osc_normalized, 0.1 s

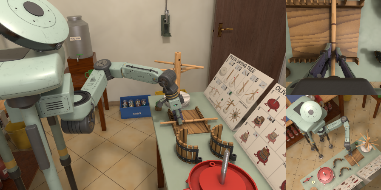R 705 52 33, 25 -6 -97, -20 -98 0, 11. Base. Camera 302 -783 648, 22 86 -45, 96 -28 -5

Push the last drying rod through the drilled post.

[-0.008, 0.002, 0.062, 0.000, 0.000, 0.000, 1.00, 0.000, 0.000, 0.000]
